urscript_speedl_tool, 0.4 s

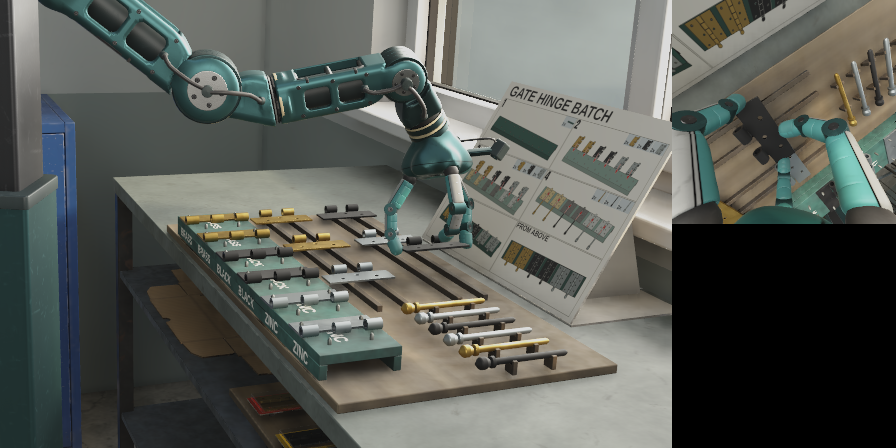R 172 400 1403, 14 94 -31, -61 -17 -77, 69, tips 0 -58 152, 2 1 140, -58 34 152. Base. Camera 476, 1 26 96, 100 -5 0

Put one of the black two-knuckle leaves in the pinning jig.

speedl(in_tool([-0.024, 0.123, -0.026, 0.00, 0.00, 0.00]), a=5)
rq_move(162)
set_thumb([0.000, 0.000, 0.000])
set_index([-0.002, 0.000, -0.003])
set_middle([0.002, 0.000, 0.000])
set_base([0.000, 0.000, 0.000])
